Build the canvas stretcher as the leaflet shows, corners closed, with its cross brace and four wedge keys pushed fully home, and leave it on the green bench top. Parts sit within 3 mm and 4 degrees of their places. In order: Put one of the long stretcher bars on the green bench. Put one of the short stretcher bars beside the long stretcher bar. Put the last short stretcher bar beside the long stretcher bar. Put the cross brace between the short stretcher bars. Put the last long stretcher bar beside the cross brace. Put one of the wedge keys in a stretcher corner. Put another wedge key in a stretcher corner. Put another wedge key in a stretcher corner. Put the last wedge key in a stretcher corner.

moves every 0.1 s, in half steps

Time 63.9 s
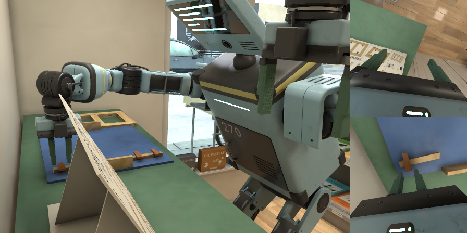C515 R423588434500600501588500547028e458538503 L543529341500600499551500414110e612489369

hold
R500500500
R500502500
R500506500
R500512500498500499500
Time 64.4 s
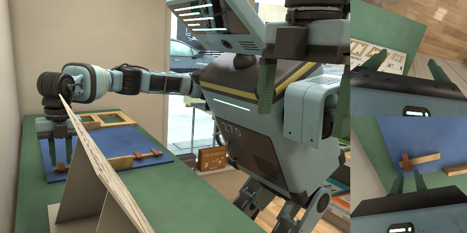C515 R423589434500600500588500547028e457538503 L543529341499600499551500414110e613489369

R502522501
R502526501
R500522500
R500514500
R500506500
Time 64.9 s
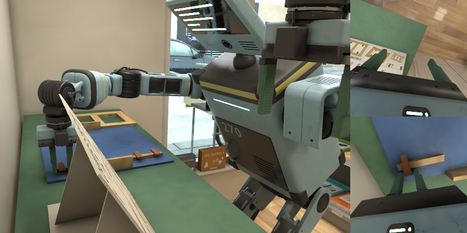C515 R423594434500600500588500547028e457541504 L543529341499600499551500414110e612489369

hold
R500500500500500500471
hold
hold
hold
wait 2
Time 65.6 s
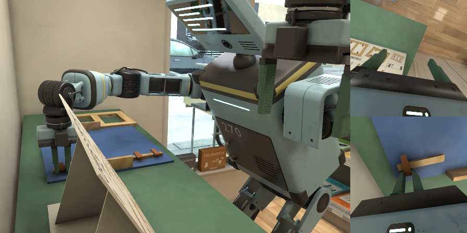C515 R423594434500600500588500547019e457541504 L543529341499600499551500414110e612489369

R499492502500498500509
R500484507500494500500
R502478527500484500500
R504476549500470500509
R504478575500452500500
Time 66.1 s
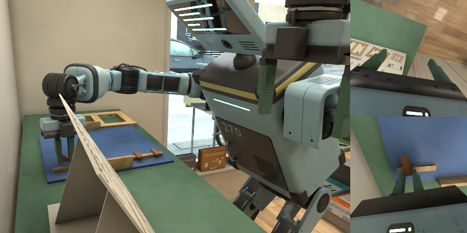C515 R424589442500600500579500562019e454539511 L543529341499600499551500414110e612489369

R508484596500438500500
R509490610499432497500
R509494617499426497500
R509496617501426498500
R509496617503426499500
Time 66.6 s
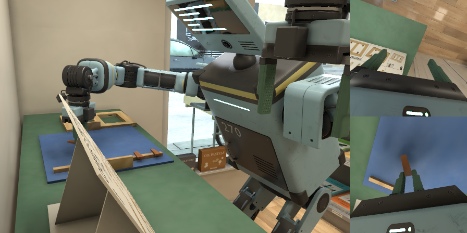C515 R425587469500600499530501595019e450539543 L543529341499600499551500414110e613489369

R509494617501424498500
R508494619501424498500
R510496620501424498500
R511496618501424498500
R509496617501424498500
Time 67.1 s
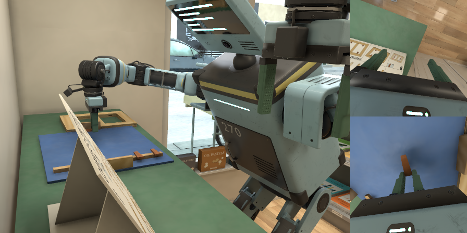C515 R428585505501600500453500588019e458541572 L543529341499600499551500414110e613489369

R509496617501426498500
R509496617501426498500
R509494617500424500500
R507494616500424500500
R508494619502424501500
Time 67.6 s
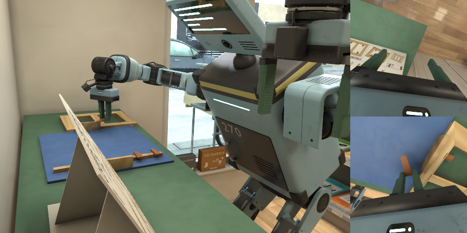C515 R429584534500600500410500543019e474544596 L543529341499600499551500414110e613489369

R509496617503424499500
R509496617501424498500
R509496613500426500500e566512546
R508500607500430500500e561514539
R506508587502442501500e548512529
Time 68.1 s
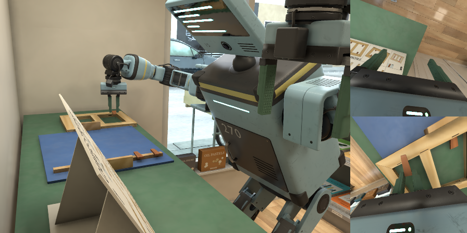C515 R432584568499600501405500470019e492546610 L543529341499600499551500414110e612490369

R504518568502456501500e536508522
R502532539503472499500e524506514
R501542517500488500500e515502506
R500544507500496500500e509502505
R501538503e505502503
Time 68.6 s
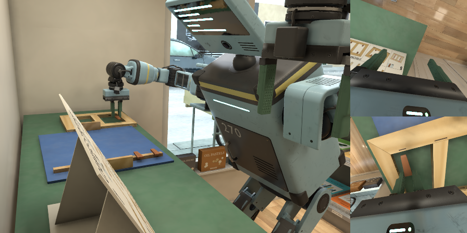C515 R432593576499600502411500454019e499548613 L543529341500600499551500414110e612489369

R500528500e501502503
R500516500
R498508499
hold
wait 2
R501502498
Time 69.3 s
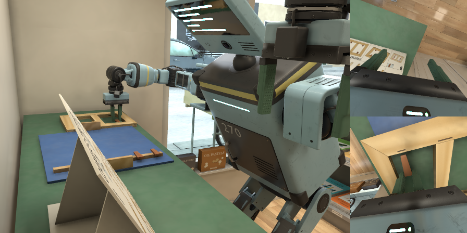C515 R432597576499600501411500454019e499548613 L543529341500600499551500414110e612489369

R501504498
R502504497
R504504493
R506502490
R507500488
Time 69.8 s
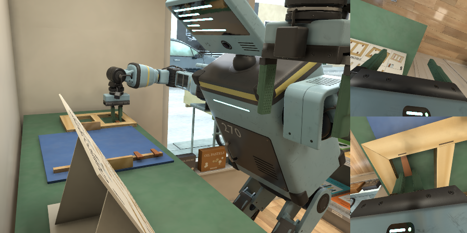C515 R433598574499600502411500454019e499548613 L543529341500600499551500414110e612489369

R508500484
R510500480
R509500482
R506500485
R503500490
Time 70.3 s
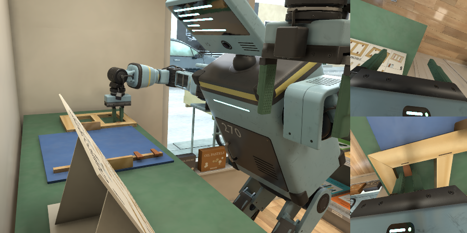C515 R435598570499600502411500454019e499548613 L543529341500600499551500414110e612489369

R503500495
hold
hold
hold
R500500500500500500510
R500500500500500500509
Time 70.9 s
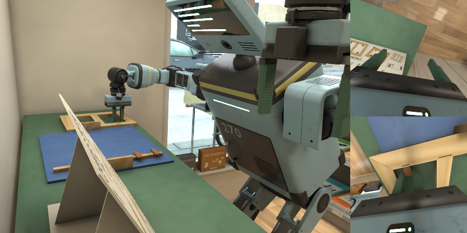C515 R435598569499600501411500454025e499548613 L543529341500600499551500414110e612489369

hold
hold
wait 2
R500490500
R501480498
R503466495
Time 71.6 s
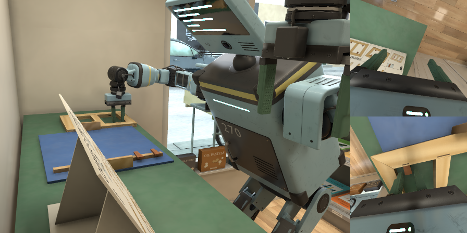C515 R435595569499600501411500454028e499548613 L543529341500600499551500414110e612489369

R507456488
R514456469
R525464447
R538480425
R548494408
